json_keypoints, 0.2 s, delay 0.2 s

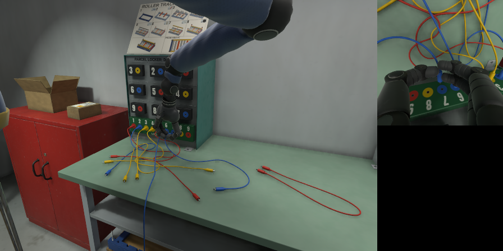R 809 -101 85, 20 20 -96, 9 97 22, 0, tips 0 -14 158, 15 4 159, -15 14 161. Base. Camera -41 -608 464, 86 40 -31, 42 -91 1
{"arm": {"points": [785.2, -125.5, 199.7, 807.8, -110.8, 82.3, 809.5, -91.2, 86.8], "thumb": [0.0, -14.1, 158.4], "index": [15.2, 3.5, 159.3], "middle": [-15.2, 13.7, 160.9]}, "base": [0.0, 0.0, 0.000]}

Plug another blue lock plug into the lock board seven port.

{"arm": {"points": [800.5, -121.4, 187.5, 824.5, -106.2, 70.5, 826.5, -86.8, 75.1], "thumb": [0.0, -4.1, 153.4], "index": [15.2, -3.5, 155.8], "middle": [-15.2, 3.7, 156.4]}}
